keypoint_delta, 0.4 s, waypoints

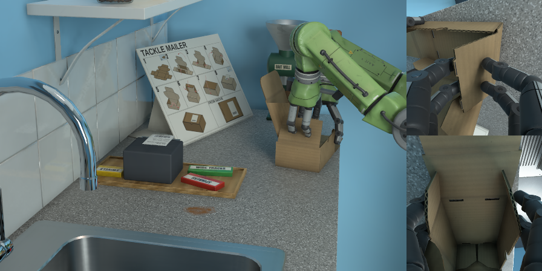R 323 492 1570, -13 96 -26, 90 0 -44, 104, tips 19 -61 149, 18 59 149, -18 63 148, -18 -62 148. L 259 422 1418, 6 93 37, -45 36 -82, 21, tips 18 16 145, 18 -20 147, -18 -21 147, -18 17 146. Base. Camera 532, 0 30 95, 100 -1 0

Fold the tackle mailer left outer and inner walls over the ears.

R500499499536501482465501517t500514501i500478502m500471502r500530502 L459484426497504492506497507t500507501i500496500m500496500r500507501 B500500500
